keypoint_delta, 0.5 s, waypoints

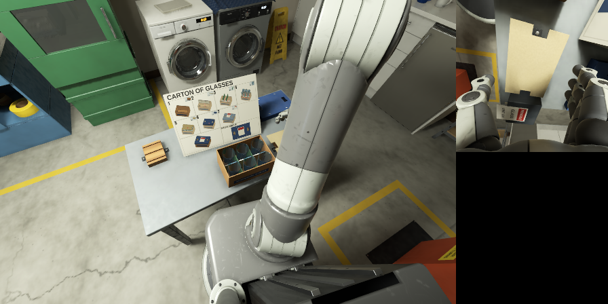R 312 655 538, 4 100 6, -54 -3 84, 152, tips 0 -88 176, 30 87 178, 0 87 178, -30 87 178. Base. Camera 772, 0 84 54, 100 0 0

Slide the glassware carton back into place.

R507511510464494466517506504t500500500i500499500m500500500r500500500 B500500500
